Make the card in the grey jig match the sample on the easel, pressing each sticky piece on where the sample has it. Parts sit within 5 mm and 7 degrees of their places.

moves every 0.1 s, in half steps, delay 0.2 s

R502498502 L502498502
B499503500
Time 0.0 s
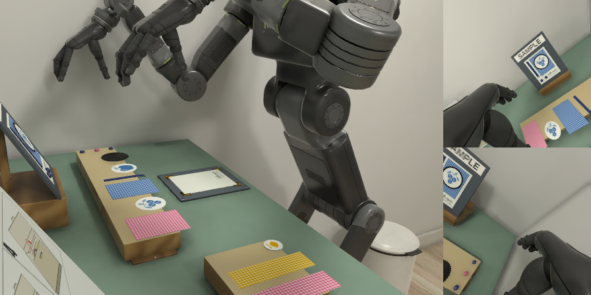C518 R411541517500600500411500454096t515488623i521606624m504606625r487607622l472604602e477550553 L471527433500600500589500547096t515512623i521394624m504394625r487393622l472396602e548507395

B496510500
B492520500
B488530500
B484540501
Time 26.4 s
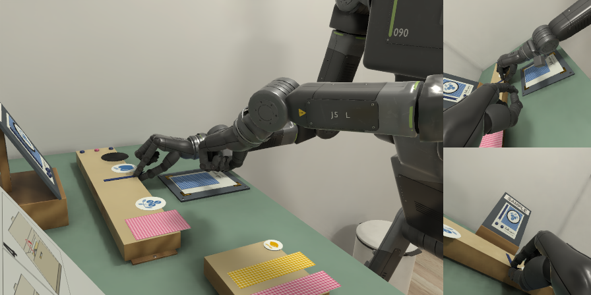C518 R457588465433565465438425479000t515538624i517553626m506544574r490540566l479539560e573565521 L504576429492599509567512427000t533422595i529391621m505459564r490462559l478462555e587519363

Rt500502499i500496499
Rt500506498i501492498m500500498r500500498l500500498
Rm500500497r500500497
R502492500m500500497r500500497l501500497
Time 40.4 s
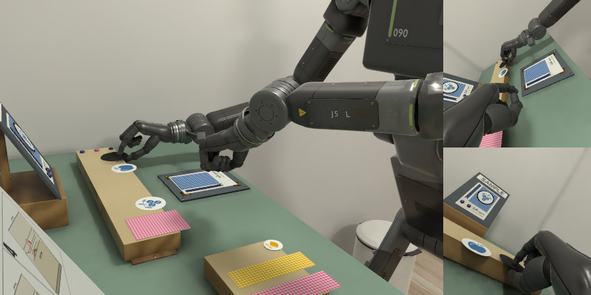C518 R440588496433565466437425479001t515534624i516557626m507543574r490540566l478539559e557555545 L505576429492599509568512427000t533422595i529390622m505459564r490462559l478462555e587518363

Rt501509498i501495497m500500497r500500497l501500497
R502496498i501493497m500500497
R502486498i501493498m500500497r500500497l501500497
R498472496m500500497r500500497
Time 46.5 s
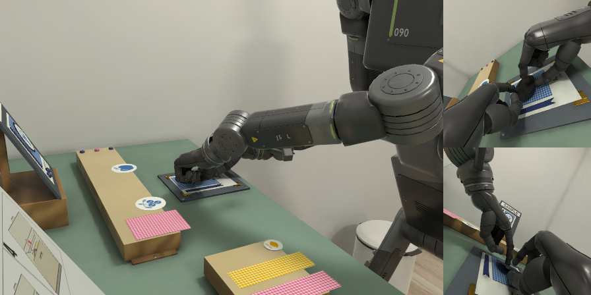C518 R494591481432563463439423482004t516532624i516557625m507545565r490542558l479541552e609561534 L489597461490599511567515428000t533422595i530389621m505459564r490462559l478462555e572529400

R510498505t500502500i500501500m500500502r500499502l500499501
R512500505t499499501i499502501m500499505l500498503
R516498507t499498501i499503501m500500504r500497504l501498503 Li499507502
R520494507t499498501m499501504l500499504 L504500496
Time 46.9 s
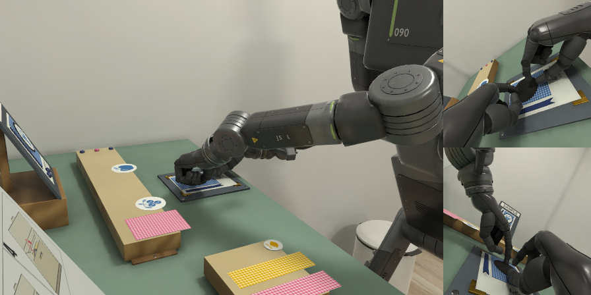C518 R496591482432563463439423482001t516535623i516558625m507545565r490542558l479541553e611560535 L490597461490599511567515428000t533422595i529390622m505459564r490462559l478462555e572529400

R523484510m500500502r500500502l500500503 L508486499
R521476509i500501500m500500502r500500502l500501503 L516484503
R518474507m500500502r500500502l501500502 L529492510
R512478503r500500502 L533506512i500497499
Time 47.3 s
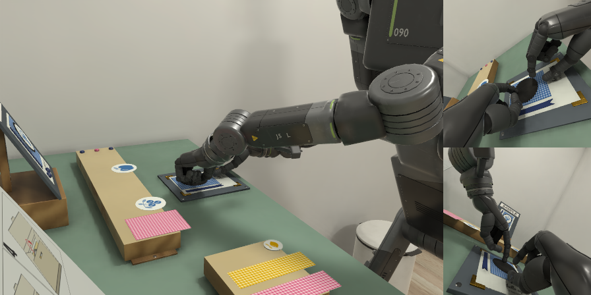C518 R499590484432563463439423482005t515533625i515561626m506545571r490539562l478539557e615558537 L490596461491599510568514428000t533422595i529393622m505459564r490462559l478462555e572528399

Rm500500502l500500501 L522518507i500494498
Rr500501501 L506518500i500496499
Rm500499501r500501501 L502514498i501498499
Rm500499501r500501501 Li501499500
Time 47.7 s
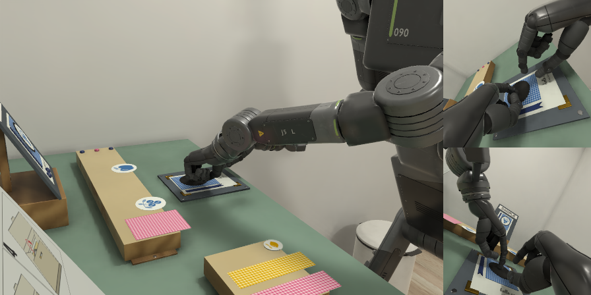C518 R502586485432563463439423482005t515532625i516561626m506545573r490539565l479539559e617557539 L495597463491599509568513427000t533422595i528392622m505459564r490462559l478462555e573529396

Li501499500
hold
hold
hold
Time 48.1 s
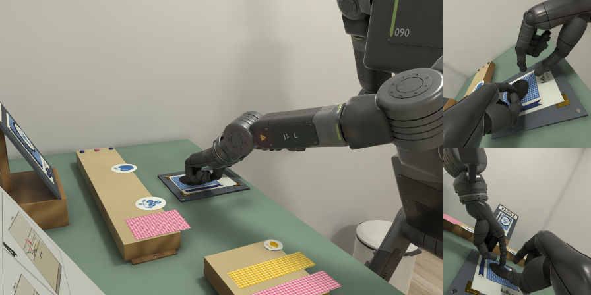C518 R502586485432563463439423482005t515532625i516561626m507544574r490540566l478539560e617557539 L495597463490599511568514428000t533422595i528389621m505459564r490462559l478462555e574530396

R498500498
Li501501501
R498500500
R498500500
hold
Li501502500
hold
Li501501500
Re493498514
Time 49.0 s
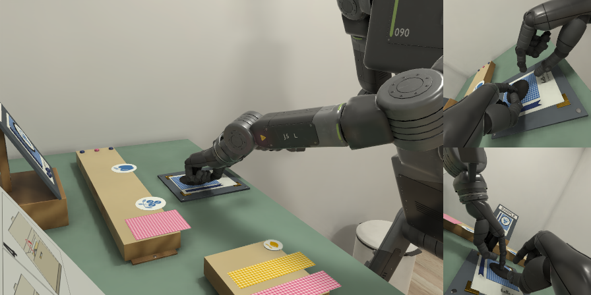C518 R502586485432563463439423482005t515532625i516561626m507544574r490540566l478539560e617557539 L495597463490599511568514428000t533422595i529389621m505459564r490462559l478462555e574530396

Li501502501
Re488496523
hold
Re486496525
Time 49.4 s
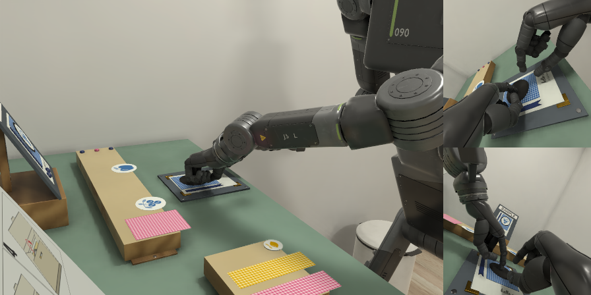C518 R502586485432563463439423482005t515532625i516561626m507544574r490540566l478539560e616557540 L495597463490599511568514428000t533422595i529389621m505459564r490462559l478462555e574530396

Re484496527
Re482494531
Re482494527
Re478492531 Li501503501
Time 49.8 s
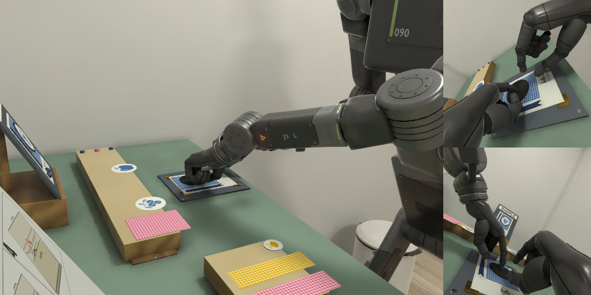C518 R502586485432563463439423482005t515532625i516561626m507544574r490540566l478539560e614556545 L495597463490599511568514428000t533422595i529390621m505459564r490462559l478462555e574530396

Re474490536
Re465488544
R496500494t500496500i499504500e468492534 L502504500
R493500485t500495500i499505500 L502492500
